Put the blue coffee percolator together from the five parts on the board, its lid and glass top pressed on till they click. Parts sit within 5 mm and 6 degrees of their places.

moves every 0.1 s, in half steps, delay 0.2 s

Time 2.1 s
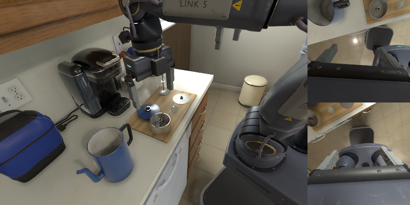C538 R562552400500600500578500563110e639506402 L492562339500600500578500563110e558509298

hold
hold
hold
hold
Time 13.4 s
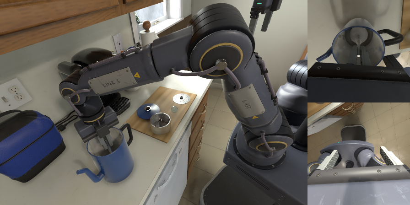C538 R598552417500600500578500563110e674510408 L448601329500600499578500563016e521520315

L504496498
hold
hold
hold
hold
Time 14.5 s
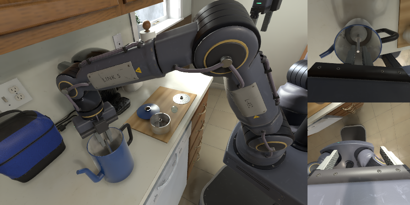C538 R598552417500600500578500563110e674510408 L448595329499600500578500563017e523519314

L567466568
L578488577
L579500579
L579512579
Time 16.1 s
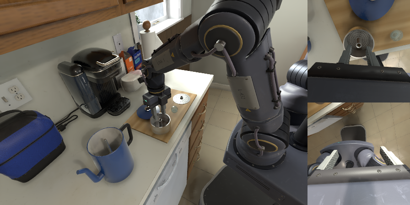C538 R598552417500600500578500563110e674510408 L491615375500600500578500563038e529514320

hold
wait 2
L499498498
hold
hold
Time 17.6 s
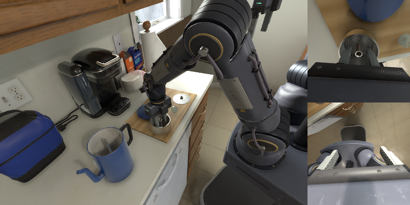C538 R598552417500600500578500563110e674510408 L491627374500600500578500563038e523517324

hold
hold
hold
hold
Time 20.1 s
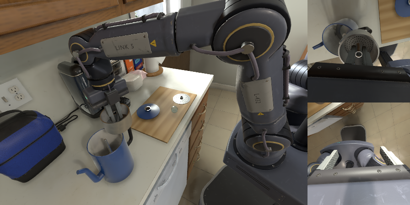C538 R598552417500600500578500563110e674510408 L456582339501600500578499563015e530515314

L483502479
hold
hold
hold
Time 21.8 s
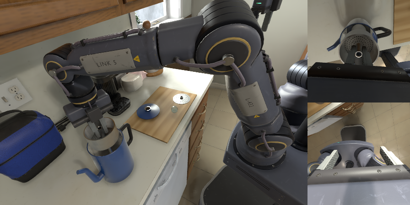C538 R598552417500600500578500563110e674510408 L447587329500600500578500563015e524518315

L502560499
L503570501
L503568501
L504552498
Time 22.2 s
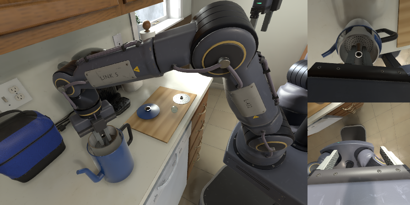C538 R598552417500600500578500563110e674510408 L447597329500600500578500563015e522519315

L504532498
L504516498e495506494
hold
hold
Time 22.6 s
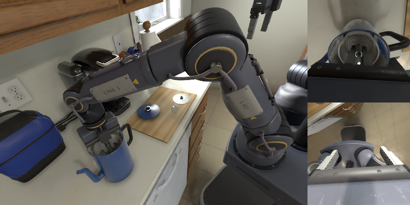C538 R598552417500600500578500563110e674510408 L447608329500600500578500563015e519521315

hold
L503498501500500500510
L503498501500500500509
hold
hold
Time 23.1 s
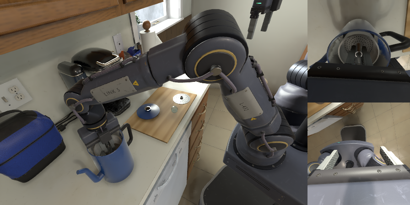C538 R598552417500600500578500563110e674511408 L447608329500600500578500563016e519522314

hold
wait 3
L502476499500500500514
L502450499
L503420501
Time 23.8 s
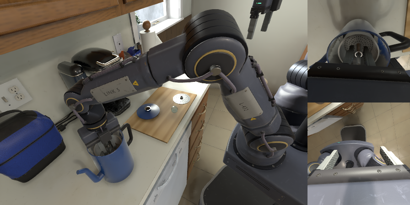C538 R598552417500600500578500563110e674511408 L447608329500600500578500563024e519522314

L506406504
L524414526
L543440552
L560468573
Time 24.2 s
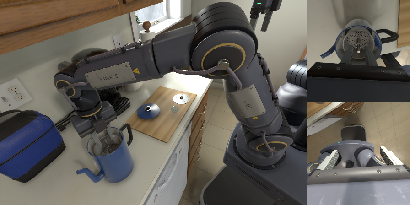C538 R598552417500600500578500563110e674511408 L447594330500600500578500563038e523519314

L567494583
L569510586
L570516588
L568520585
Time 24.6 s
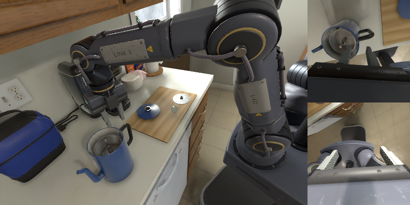C538 R598552417500600500578500563110e674511408 L456586341500600500578500563038e530515315

L568522585
L567524583
L568526585
L567528581
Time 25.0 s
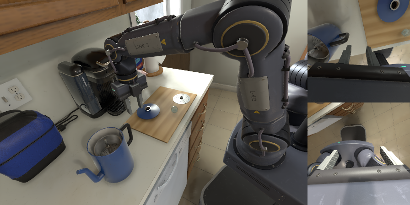C538 R598552417500600500578500563110e674511408 L472591361500600500578500563038e533513316

L567530583
L567532581
L567532581
L566534584
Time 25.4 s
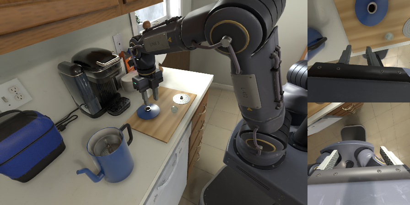C538 R598552417500600500578500563110e674511408 L486597379500600500578500563038e531513320

L565536582e475514548
L565538582e473516553
L565538577
L566538579
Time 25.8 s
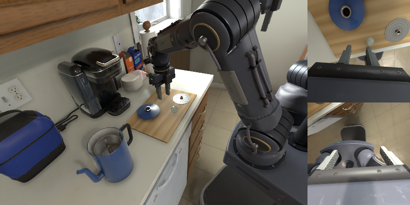C538 R598552417500600500578500563110e674511408 L498603394500600500578500563038e527516330

L563540578
L559540576
L556540568
L544534554
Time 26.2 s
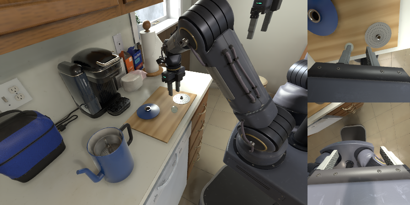C538 R598552417500600500578500563110e674510408 L513613413500600499578500563038e523520344

L528524535
L515512517
hold
hold
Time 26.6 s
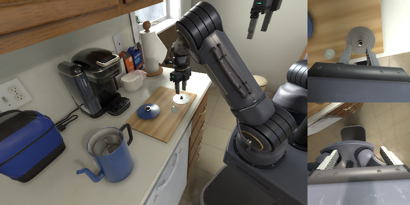C538 R598552417500600500578500563110e674510408 L522620425500600499578500563038e523524357

hold
hold
hold
L498500496
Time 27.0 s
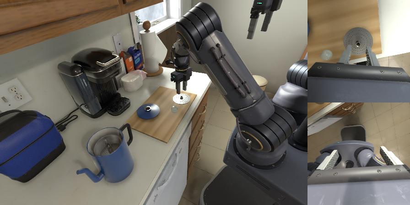C538 R598552417500600500578500563110e674510408 L523621426500600500578500563038e523524357

hold
hold
hold
L503520496
L505542496
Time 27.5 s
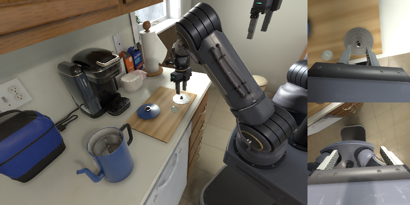C538 R598552417500600500578500563110e674510408 L522621426500600500578500563038e523524357

L503550496
L501542497
L503526496
hold
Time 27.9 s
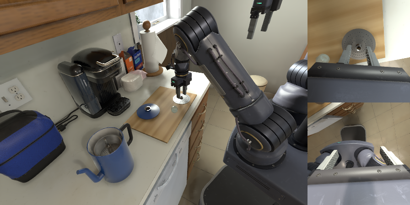C538 R598552417500600500578500563110e674510408 L523628425500600500578500563038e522526360

hold
L500498500501500502462
hold
hold
hold
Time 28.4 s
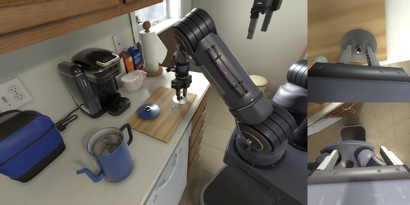C538 R598552417500600500578500563110e674510408 L523631425500600500578500563038e522527361

hold
hold
hold
hold
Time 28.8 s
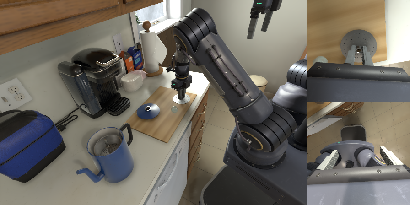C538 R598552417500600500578500563110e674510408 L523631425500600500578500563016e522527361

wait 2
L498478492
L490456485
L477436467
L465428452
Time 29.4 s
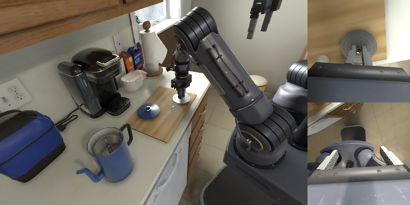C538 R598552417500600500578500563110e674510408 L522629425499600500578500563015e522527360

L457426439
L449428432
L443436425
L441442422
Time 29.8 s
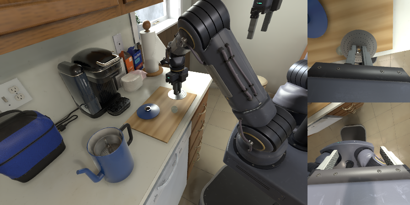C538 R598552417500600500578500563110e674510408 L515614414500600500578500563015e524520347

L441448422
L440452418
L438456419
L437460417
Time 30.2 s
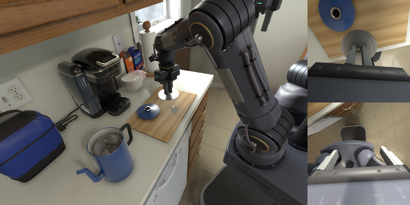C538 R598552417500600500578500563110e674510408 L502602399500600500578500563015e527515332

L437466417
L436470416
L435472414
L435476414
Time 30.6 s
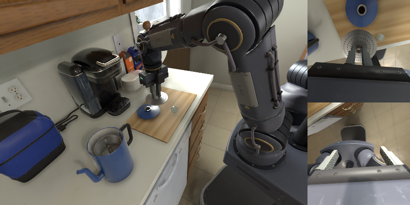C538 R598552417500600500578500563110e674510408 L488595382500600500578500563015e532513321

L435480414
L435482414
L437486413
L434488412
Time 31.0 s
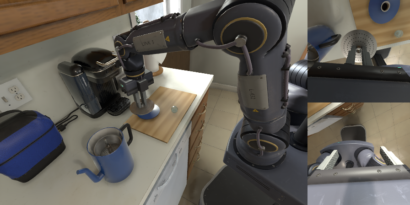C538 R598552417500600500578500563110e674510408 L474590364500600500578500563015e534512316

L434492412
L434496412e471518492
L436498416e467520492
L441500422
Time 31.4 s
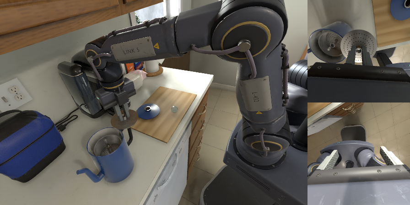C538 R598552417500600500578500563110e674510408 L460588345500600500578500563015e531514315

L454500438
L469500455
L487498478
hold
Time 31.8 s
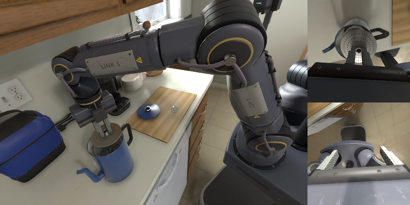C538 R598552417500600500578500563110e674511408 L448589331500600500578500563015e525518314

hold
L503498501
hold
hold
L503498501
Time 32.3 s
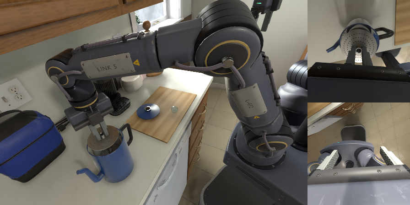C538 R598552417500600500578500563110e674511408 L447589329500600500578500563015e523519314

L504498503
hold
hold
hold
L505506497
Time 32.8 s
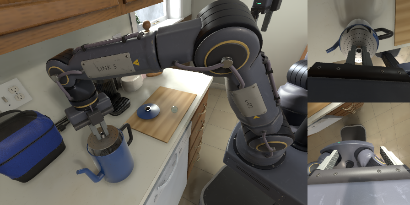C538 R598552417500600500578500563110e674511408 L447589330500600500578500563015e523519314

L505514497
L505518497
L504522500
L503530501
L502534499
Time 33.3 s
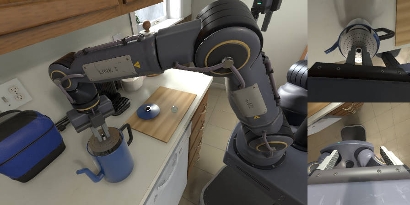C538 R598552417500600500578500563110e674511408 L447591329500600500578500563015e523519314

L504532498
L504524498
L504512498
L502502499
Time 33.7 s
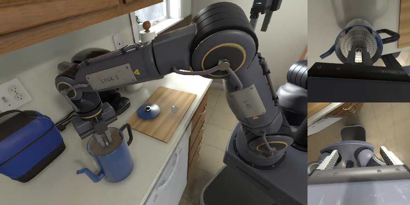C538 R598552417500600500578500563110e674511408 L447598329500600500578500563015e522520314

hold
hold
L502500499500500500510
L502500499500500500509
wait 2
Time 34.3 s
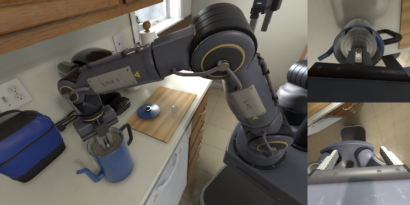C538 R598552417500600500578500563110e674511408 L447600329500600500578500563015e522520314

hold
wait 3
L503476501500502500530
L504452503
L510434520500500500500
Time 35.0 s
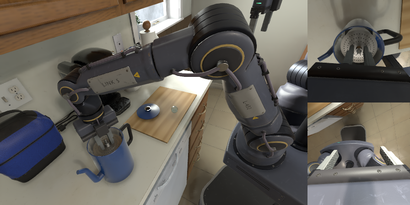C538 R598552417500600500578500563110e674511408 L447600329500600500578500563024e521520314

L519434542
L531450572
L538476591
L541494602
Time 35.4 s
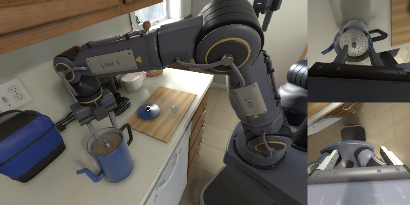C538 R598552417500600500578500563110e674511408 L449587335500600500578500563054e524518315

L543504606
L542512604
L540518600
L540526600
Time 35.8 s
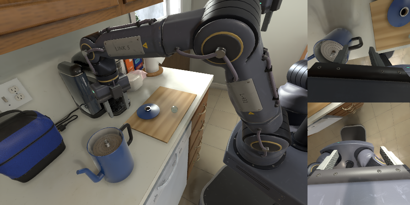C538 R598552417500600500578500563110e674511408 L458587356500600500578500563054e526516318

L541534598
L539540592
L538548591
L534558583
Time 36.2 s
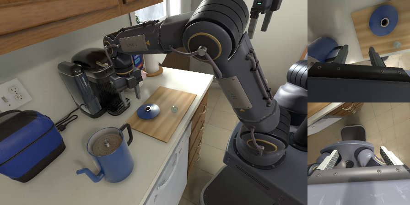C538 R598552417500600500578500563110e674511408 L465592375500600500578500563054e523518325

L533568580
L527572569
L524576557
L517562539e477524529
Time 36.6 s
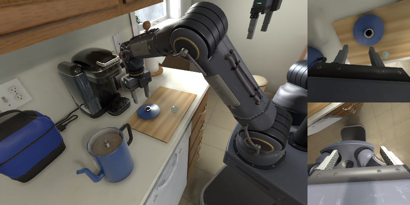C538 R598552417500600500578500563110e674511408 L473606395500600500578500563054e518521335

L511542523
L507522510
L503506501
hold
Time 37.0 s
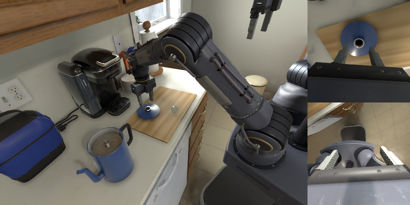C538 R598552417500600500578500563110e674510408 L476618403500600500578500562054e514526342

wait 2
L502498499
L502510499
L500528500
L499542498
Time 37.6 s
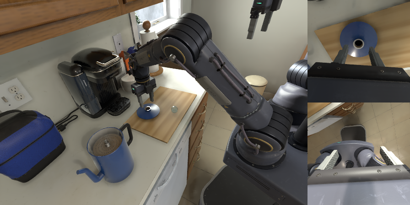C538 R598552417500600500578500563110e674510408 L476619403500600500578500562054e514527342

L500544500
L502534499
hold
hold
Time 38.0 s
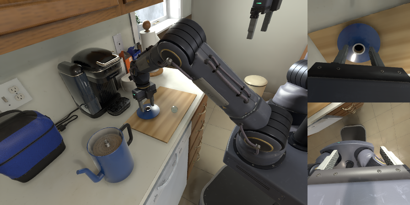C538 R598552417500600500578500563110e674510408 L475627403500600500578500562054e511529344

hold
L502498499500500500460
L502498499500500500460
L502498499500500500460
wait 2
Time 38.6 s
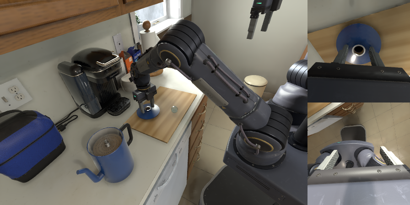C538 R598552417500600500578500563110e674510408 L475628403500600500578500563054e511530345

L502498499500500500460
hold
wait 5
L501478497
L499454494
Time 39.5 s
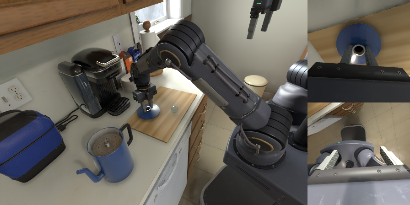C538 R598552417500600500578500563110e674510408 L476628403500600500578500563033e511530345

L497424486
L495408476
L489400465
L487402455500500500500
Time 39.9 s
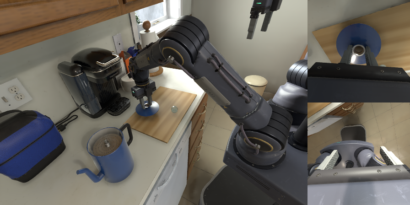C538 R598552417500600500578500563110e674510408 L475622402500600500578500563033e513527342

L483410444
L481416434
L476426425
L474438415
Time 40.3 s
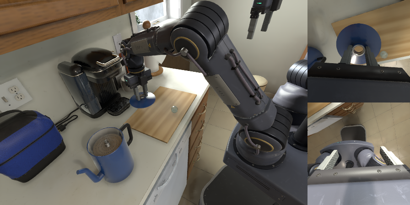C538 R598552417500600500578500563110e674510408 L472600393500600500578500562033e519520333

L472452407
L470462403
L468472400
L468482400
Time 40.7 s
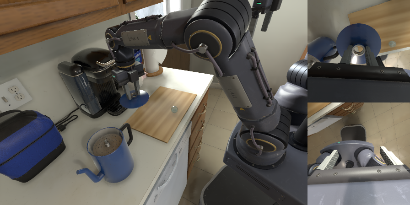C538 R598552417500600500578500563110e674510408 L466587376500600500578500562033e525517324

L468492398
L468498400
L468504400
L472508407
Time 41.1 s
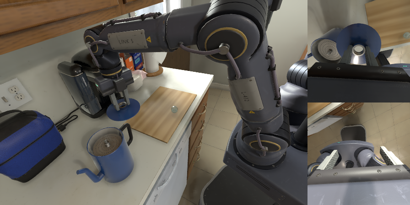C538 R598552417500600500578500563110e674510408 L459583355500600500578500562033e528515318

L480510427
L487506451
L495502476
hold
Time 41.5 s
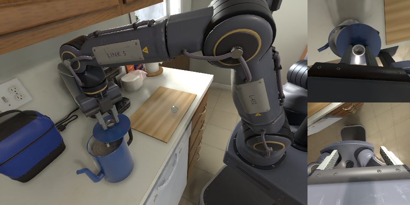C538 R598552417500600500578500563110e674510408 L453584337500600500578500562033e527516315

hold
hold
hold
L490498489
L480500481
